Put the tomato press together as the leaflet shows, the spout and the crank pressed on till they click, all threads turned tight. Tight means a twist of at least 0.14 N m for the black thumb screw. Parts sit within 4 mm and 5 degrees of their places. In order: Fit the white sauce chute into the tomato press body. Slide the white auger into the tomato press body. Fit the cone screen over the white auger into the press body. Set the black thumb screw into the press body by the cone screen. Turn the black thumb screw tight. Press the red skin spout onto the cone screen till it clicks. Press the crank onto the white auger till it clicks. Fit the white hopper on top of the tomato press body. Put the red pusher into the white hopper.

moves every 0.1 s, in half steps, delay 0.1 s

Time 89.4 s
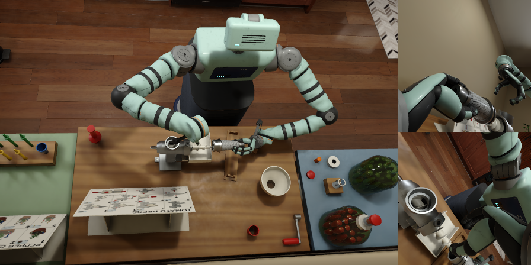C567 R538791357525594476494526596047t513510605i518569605m503569606e469757379 L579811357401489498492551585030t513483604i519440605m504440605e684801395

L501498501
L503512500500502503500
L503524500500504506500
L489520500498502507500
L470514498
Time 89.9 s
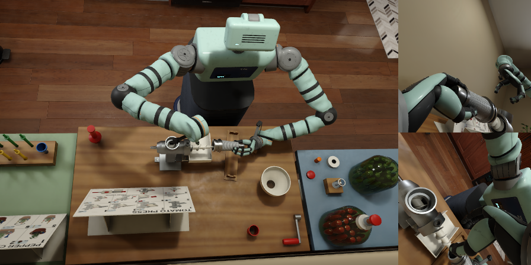C567 R538791357525594476494526596047t513510605i518569605m503569606e469757379 L580814357401487499492551585030t512483604i519440605m504440605e683803396

R500500497 L500498497500500500500
hold
hold
Lt505469489i498522492
hold
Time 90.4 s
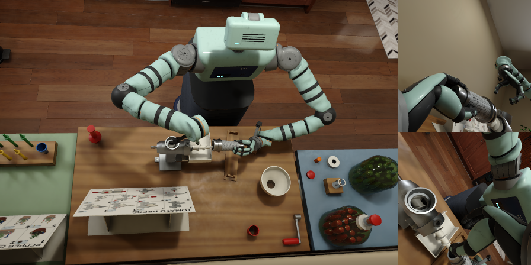C567 R538791357525594476494526596047t513510605i518569605m503569606e469757378 L579813357401486500492552585030t512483604i519440605m504440605e682803395

hold
hold
hold
hold
L497508500501498499500
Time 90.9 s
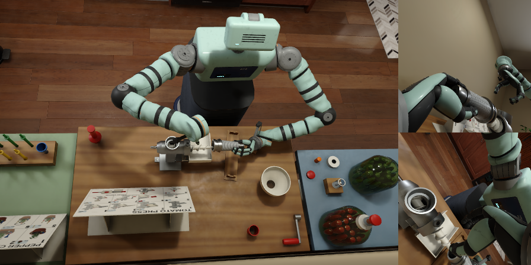C567 R538791357525594476494526596047t513510605i518569605m503569606e469757379 L579813357401486500492552585030t514483604i517440605m504441605e682803395

L492516500501498496500
L463518499
L499500496500500500500
R499498499
hold
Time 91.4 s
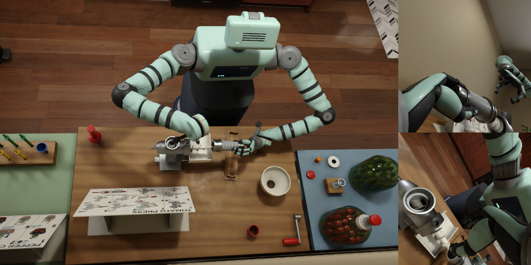C567 R538791358525594476494526596047t513510605i518569605m503569606e469757378 L579813357401486499491553584030t514483604i517440605m504441605e682803395

hold
L500500500
L500500500503500500500
L500502500508500500500
L500502503516500499500t502469489
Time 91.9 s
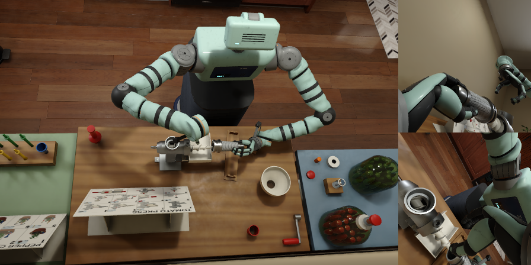C567 R538791357525594476494526596047t513510605i518569605m503569606e469757379 L579813356401486499491552585030t514483604i517440605m504441605e682803395

L500502506524502499500
L501502504530502502500
L501504504532502502500
L501504504534502501500
L501504501533500499500
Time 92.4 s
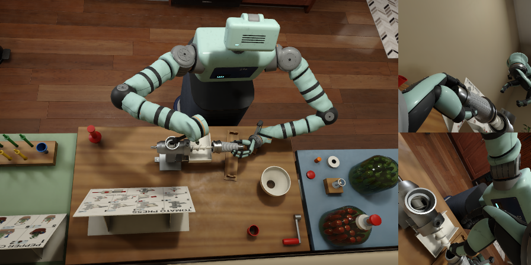C567 R537791358526594476494526596047t513510605i518569605m503569606e468756379 L579815356401486496493528596030t513483604i517440605m504440605e684800396

L501504501528500501500
L500502503523502500500
L500500503517502500500
L500498503508500500500
L501498501503500500500
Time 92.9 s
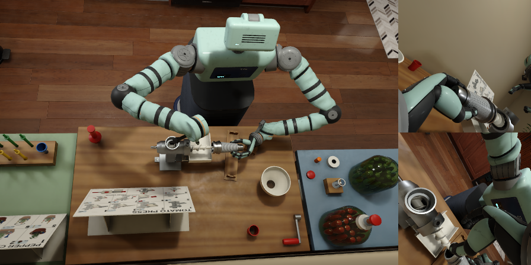C567 R538791357526594476494526596047t513510605i518569605m503569606e469756379 L579817356401487494494505600030t513483604i517440605m504440605e685797395

L501498501503500500500
Le496492496
L500498503
hold
hold
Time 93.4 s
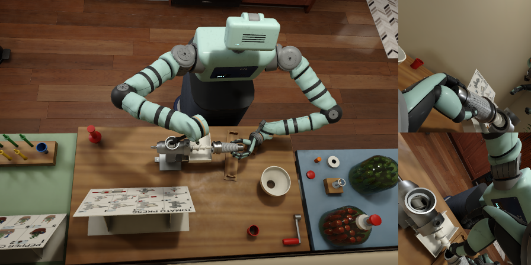C567 R538791357525594476494526596047t513510605i518569605m503569606e469756379 L580817356401487494493504600030t513483604i517440605m504440605e685795395

L496498501
L482496501501502499500
L466494502
L446494502500502500500
L432496499
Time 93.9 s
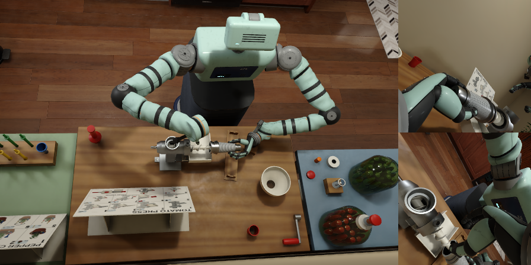C567 R538791357525594476494526596047t513510605i518569605m503569606e469756379 L574817356401488495494503600030t513483604i517440605m504440605e680797391

L434496497
L441496499
L456496501
L469498502e469500482
L476498501e475498485
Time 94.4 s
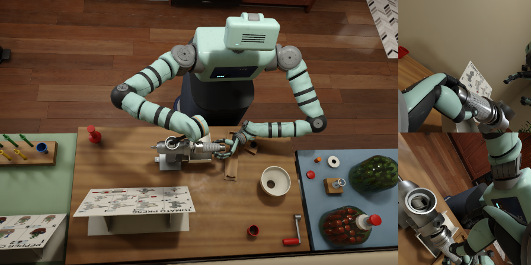C567 R537791357526594476494526596047t513510605i518569605m503569606e469756379 L559816355401488495495503600030t513483604i517440605m504440605e669801385

L479496501
L479496501
L477496502
L477494502500500497500
L480494502502498493500
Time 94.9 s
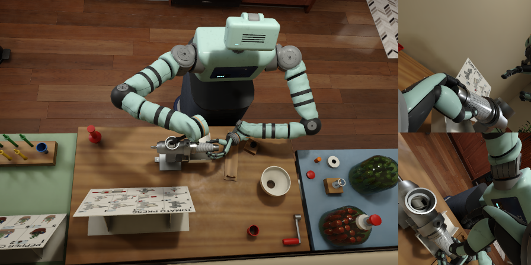C567 R537791357526594476494526596047t513510605i518569605m503569606e469756379 L552816355401488495495503600030t513483604i517440605m504440605e662802382

L486494503500498494500
L490494501499500496500
L493496501500500497500
L493496501500500497500
hold
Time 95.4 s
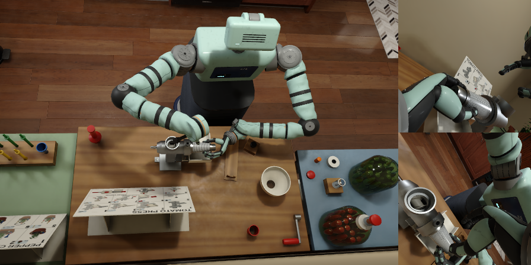C567 R538791357525594476494526596047t513510605i518569605m503569606e469756379 L549816355400492494494503600030t513483604i517440605m504441605e659800380

hold
hold
Lt501476493i500516495m500507498
Lt500491499i500506499m500503500
Lt500501500i500499500m500499500
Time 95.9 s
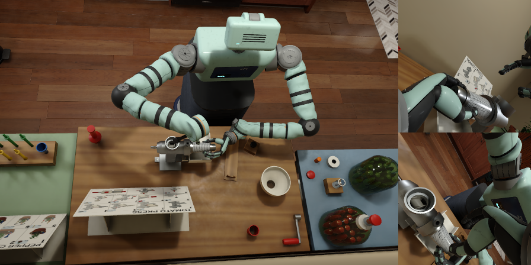C567 R538791357525594476494526596047t513510605i518569605m503569606e469756379 L549816355400493494494503600031t513484604i518440605m504441605e659800380

Lt500501500
R499498501 L494498503t500501500i499498500m500498500
Lt500501500i499498500m500497500
Lt500505500i500494500m500494500
Lt500506500i500492500m500492500
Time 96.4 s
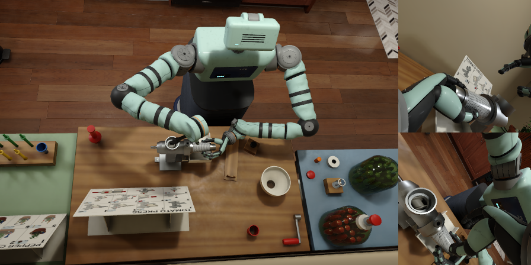C567 R537791357526594476494526596047t513510605i518569605m503569606e469756379 L548816355400493495494503600037t513487604i517437605m504438605e659800380

Lt500504500i500495500m500495500
Lt500501500
L506498503t500501500i500498500m500497500
L525498503t500502500i500497500
L549500505
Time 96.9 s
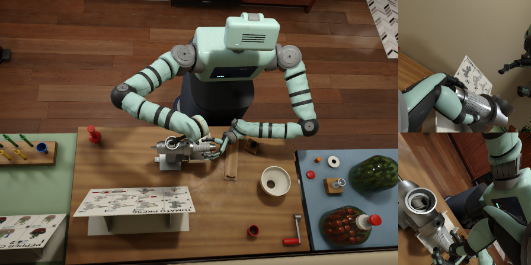C567 R537791357526594476494526596047t513510605i518569605m503569606e469756379 L548816355400493495494503600048t513492604i517431605m504431605e659800380

L562502507t500501500
L566500506499500499500
L569494503499502490500
L575486500499504479500e566428523
L579478499496506470500e567404527
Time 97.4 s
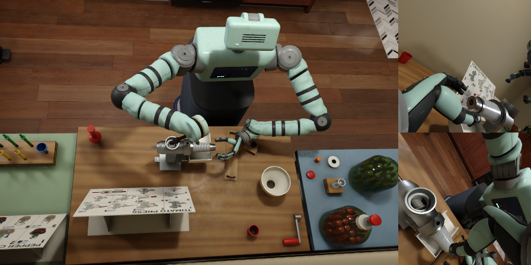C567 R538791357526594476494526596047t513510605i518569605m503569606e469756379 L567816356400499495495504600052t513493604i517428605m504429605e678791387

L584474497496508467500e564398538
L585472496498508466500
L584470495496508465500
L584468495495508463500
L584468495496506465500
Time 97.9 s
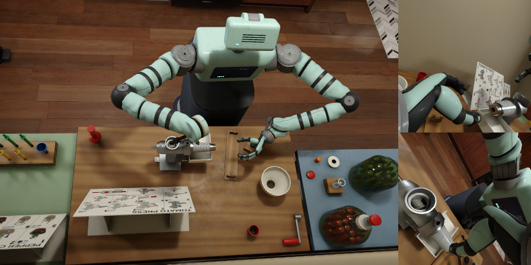C567 R538791357526594476494526596047t513510605i518569605m503569606e469756379 L588811354404527501503507600052t513493604i517428605m504429605e691769398

L584468495496506465500
L582468493496508465500
L581470495496508465500
L581470495496506465500
L581470495496506465500
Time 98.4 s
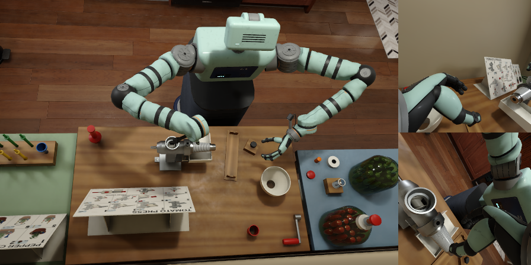C567 R538791357525594476494526596047t513510605i518569605m503569606e469756379 L612804353418557505512508599052t513493604i517428605m504429605e700752418

L581470495498508463500
L578470494498508463500
L578470494496508465500
L579470493496508465500
L578470494496506465500
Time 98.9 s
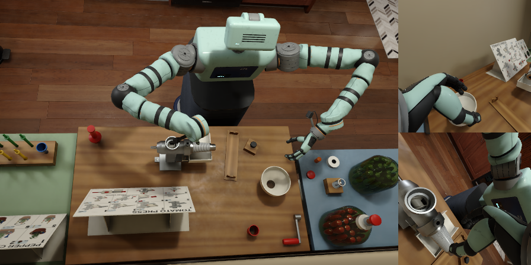C567 R538791357525594476494526596047t513510605i518569605m503569606e469756379 L635798351442581508520505598052t513493604i517428605m504429605e703747432

L574472496496506465500
L568474496496506467500
L554480495498506472500
L541484497499504479500
L524488499499502487500
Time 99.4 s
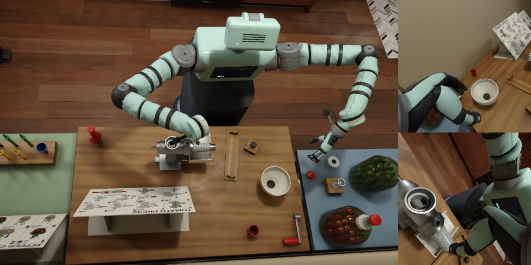C567 R538791357525594476494526596047t513510605i518569605m503569606e469756379 L656792349469595508527501596052t513493604i517428605m504429605e704747437

hold
L501496501
L501496501499500499500
L503496503500500497500
L503494503
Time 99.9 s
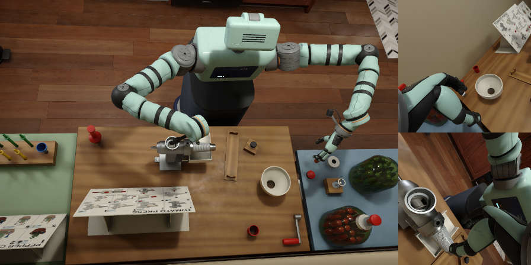C567 R538791357525594476494526596047t513510605i518569605m503569606e469756379 L660791349475597507528500596052t513493604i517428605m504429605e704747437

L501494501e496490496
L501496501499502499500
L501496501
hold
hold
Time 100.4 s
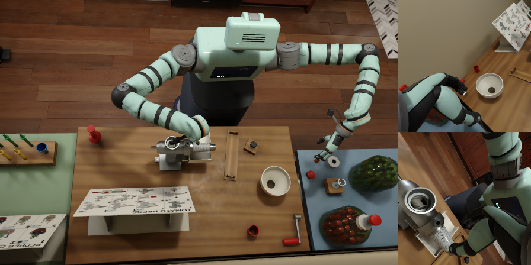C567 R538791357525594476494526596047t513510605i518569605m503569606e469756379 L661790349476597507528500596052t513493604i517428605m504429605e703746437

hold
R501498501
R513502499503500500500
R534510492507500499500
R558518488511498497500e549512459
R584528489516498499500e570510449
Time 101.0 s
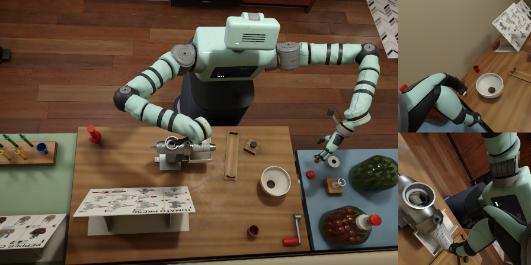C567 R543793356526595480494522597047t513510605i518569605m503569606e475758373 L661790349476597507528500596052t513493604i517428605m504429605e703746437

R606538492520500500500e596516441
R623548498520500503500e614520443
R634558510518500507500e633522450
R640568524515502513500e645524463
R638574537511502514500e653524478
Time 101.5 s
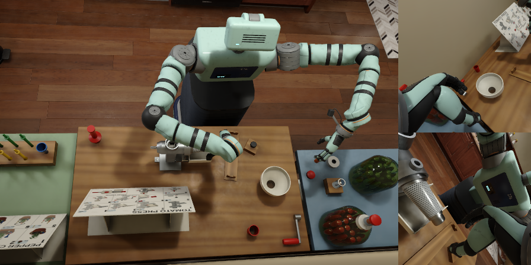C567 R572805355522597497493505600047t513510605i518569605m503569606e500762361 L661790349476597507528500596052t513493604i517428605m504429605e703746437

R631576546507502516500e646526496
R615574553501502516500e637522510
R598566556495502515500e621520522
R578556552494500514500e603518529
R559546544494500508500e580516528
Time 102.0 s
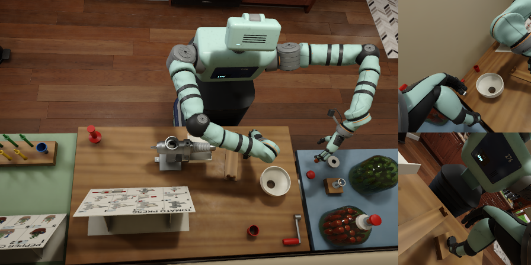C567 R605826368505600503494498600047t513510605i518569605m503569606e539768361 L661790349476597507528500596052t513493604i517428605m504429605e703746437

R539532532494502506500e555510522
R519514517
R504504507
hold
R497496503
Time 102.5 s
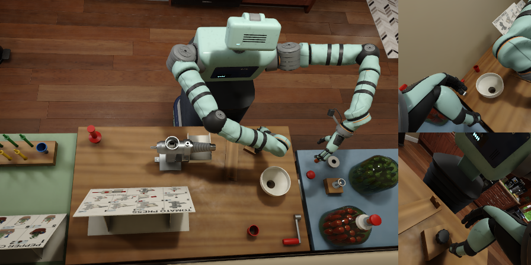C567 R615834375499600499494501600047t513510605i518569605m503569606e551770366 L661790349476597507528500596052t513493604i517428605m504429605e703746437

hold
hold
hold
R496498501
R493498501
hold
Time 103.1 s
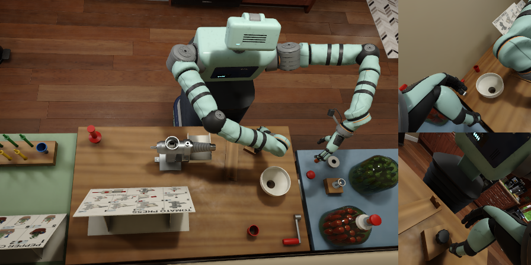C567 R615834375500600499494501600047t513510605i518569605m503569606e551770366 L661790349476597507528500596052t513493604i517428605m504429605e703746437

hold
hold
R486512494500498500500t500501500i500499500
R476528487
R479536490
R486536494
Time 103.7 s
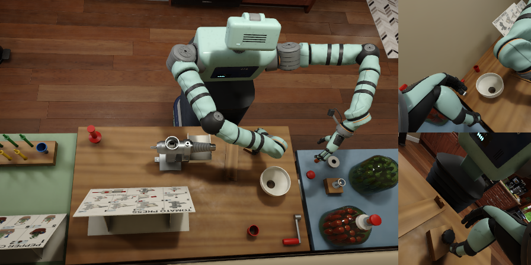C567 R611839373500600500494500600046t513510605i518568605m503569606e549773364 L661790349476597507528500596052t513493604i517428605m504429605e703746437

R492530500
R497520503
R499510504
R497502503
hold
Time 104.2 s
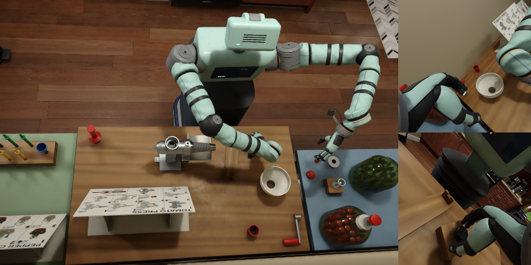C567 R610845372500600500494500600046t513510605i518568605m503569606e549776365 L661790349476597507528500596052t513493604i517428605m504429605e703746437

Rt500503500i500497500m500497500
R499496501t500505500i500495500m500495500
Ri500495500m500494500
Rt500504500i500495500m500494500
Rt500504500i500495500m500494500
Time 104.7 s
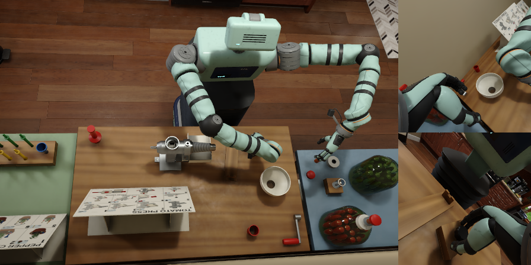C567 R610845372500600499494501600037t513515605i518563605m504563606e549776365 L661790349476597507528500596052t513493604i517428605m504429605e703746437

Rt500504500i500495500m500494500
Rt500504500i500495500m500494500
Rt500504500i500495500m500494500
Rt500502500i500495500m500500499
Rt500501500i500499500m500498499
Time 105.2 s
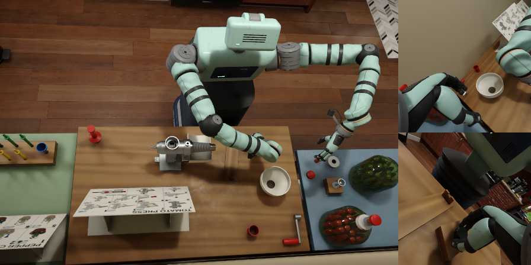C567 R610845372500600499494501600026t513518605i518557606m503556606e549776365 L661790349476597507528500596052t513493604i517428605m504429605e703746437

Rt500509498i500496498m500496498
Rt501516496i499492497m500493498
hold
Ri499492498
hold
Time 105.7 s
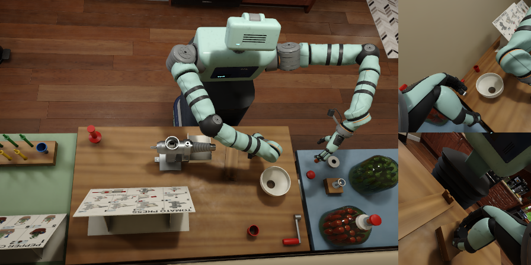C567 R610845372500600499494501600024t513520604i517556605m503556605e549776365 L661790349476597507528500596052t513493604i517428605m504429605e703746437

hold
R497478503
R497458503500498500500
R494442500500492500500
R489428500500482500500
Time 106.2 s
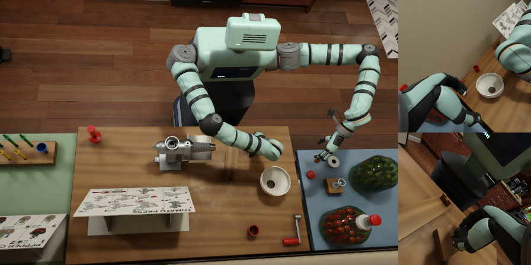C567 R610840372500600499492501600024t513520604i517556605m503556605e548774364 L661790349476597507528500596052t513493604i517428605m504429605e703746437

R476420495500472500500t500515496i500491498m501493498
R461420488501468501500t500517495i500489497
R447424482501466501500t500519494i500488496m501492497
R438430479500464500500t501520494
R431434480501462501500m500491497
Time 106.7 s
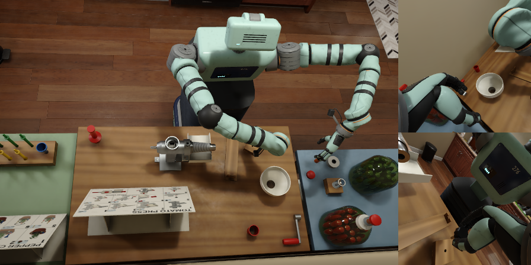C567 R601819368500600499465501594023t513520604i518555605m504556606e545758365 L661790349476597507528500596052t513493604i517428605m504429605e703746437

R428438483501464501500
R428440486500464500500
R425442489500464503500
R424442493500464503500
R421442496499462501500
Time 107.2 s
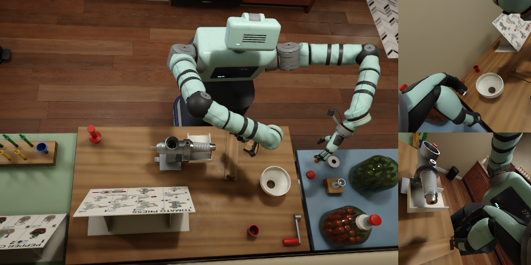C567 R582803364500600500435500576023t513520604i518555605m503556606e534741367 L661790349476597507528500596052t513493604i517428605m504429605e703746437

R421444498501462501500
R421446498501464501500
R421446498500464503500
R418448498500464503500
R417452497501464501500
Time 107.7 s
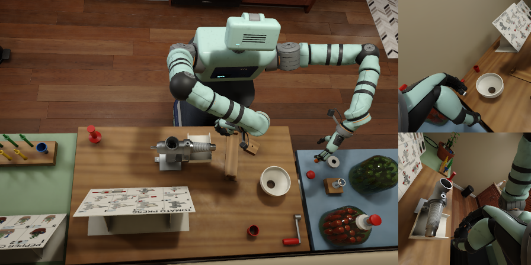C567 R558786363500600500411500546023t513520604i518555605m503556606e515722377 L661790349476597507528500596052t513493604i517428605m504429605e703746437

R415456493500464500500
R413464484499464501500
R414478477500464503500
R423504472500464503500
R434528469499466501500
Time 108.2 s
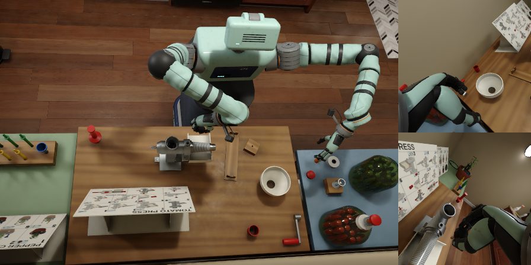C567 R536780357500600500401500514023t513520604i518555605m503556606e498715388 L661790349476597507528500596052t513493604i517428605m504429605e703746437

R454542478499472501500
R475544488500478500500
R489530497500486500500
R496516501499494501500t502517495i499491497m500492497
R499506501499496501500t502514496i499493498m500493497
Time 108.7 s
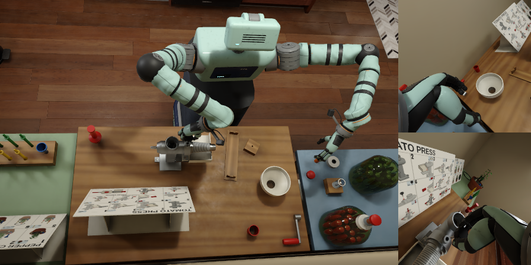C567 R530789354500600500400500496023t513520604i518555605m503556606e492719386 L661790349476597507528500596052t513493604i517428605m504429605e703746437

R499502501
R497502503m501494498
R497504503500498500500
hold
R499502501
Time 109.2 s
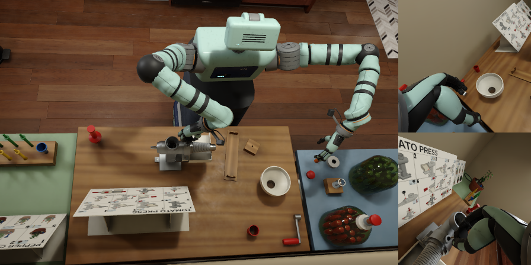C567 R530791354499600500400499494023t514520604i518555605m503556605e492720385 L661790349476597507528500596052t513493604i517428605m504429605e703746437

hold
hold
hold
R496504501501498499500
R494510500503498497500
R496512501
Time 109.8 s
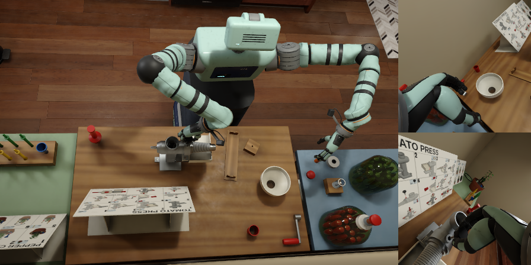C567 R529793354500600501400500493023t514520604i518555605m503556606e492721385 L661790349476597507528500596052t513493604i517428605m504429605e703746437

R497510503
R499510501
R499510501
R499512501
R497512503
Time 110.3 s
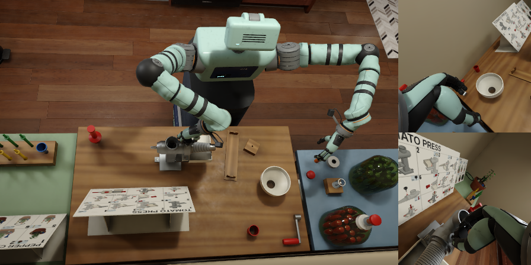C567 R529796354500600501400501493023t514520604i518555605m503556606e492723383 L661790349476597507528500596052t513493604i517428605m504429605e703746437

R497510503
hold
R497500503t500515497i499492498
Rt500517495i499490497m500493497
Rt500519495i499489497m500492497
Rt500520494i499488496
R497500503500508500500t501522493i499487496m501491497
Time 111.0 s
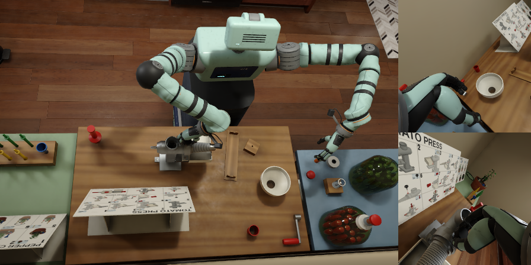C567 R529798353501600501400501493023t513520604i517555605m503555605e492723382 L661790349476597507528500596052t513493604i517428605m504429605e703746437

R497500503500540500500t501524493i500486496
R497502503500574500500t501524492
R499502504501588501500
R499502504501592501500
R499502504500592500500
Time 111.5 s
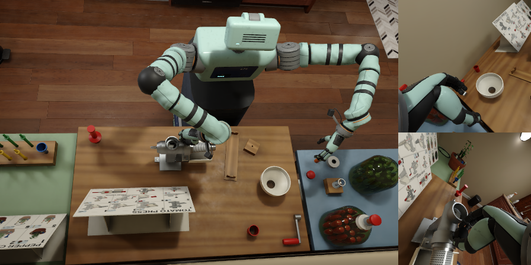C567 R529798354501600501416500554022t513521604i519555605m504556606e493728378 L661790349476597507528500596052t513493604i517428605m504429605e703746437

R497502506500586500500t502517495i498489496m500492497
R499502504503554500500t501506499i499496499m500497499
Rt500499500i500501500m500501500
Rt500499500i501502500m500502500
Rt500499500i501502500m500502500
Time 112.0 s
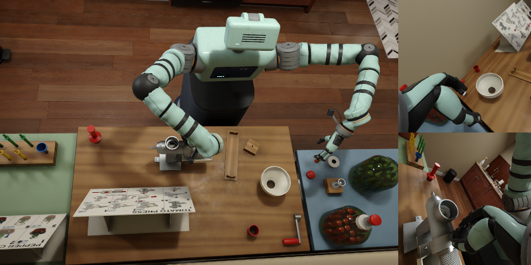C567 R529798354501600502444499583026t513519604i519556605m504558606e489733376 L661790349476597507528500596052t513493604i517428605m504429605e703746437

Rt500498500i500502500m500502500
Rt500495500i500507500m500506500
Ri499508500
Rt500498500i499505500
hold
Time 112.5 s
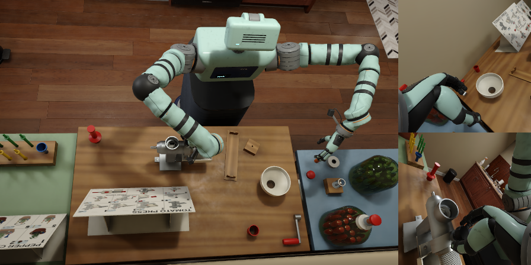C567 R529799354501600502444499583037t513514604i519564605m504564606e489733376 L661790349476597507528500596052t513493604i517428605m504429605e703746437

R496496504
R488492511497500500500
R480490519496500501500
R476492518
R476494512t501505500
